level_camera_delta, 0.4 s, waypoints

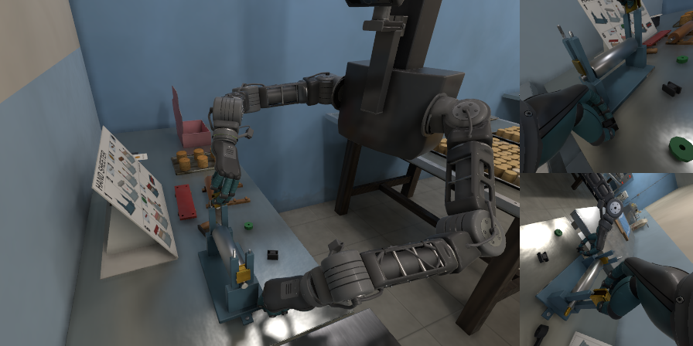R -95 395 597, -38 91 -16, 41 1 -91, 14, tips 17 31 124, 25 60 126, 5 60 125, -10 43 56. L 60 569 421, 2 96 27, 100 0 -8, 14, tips 15 -33 124, 24 -62 125, 6 -62 125, -10 -42 56. Base. Camera 588, 1 48 88, 100 -3 0

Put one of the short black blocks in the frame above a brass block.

R501508501500500501486t503524491i497487495m500491495r500500500 L500500500500500500486t502478491i498511496m499511495r500501500 B500500500
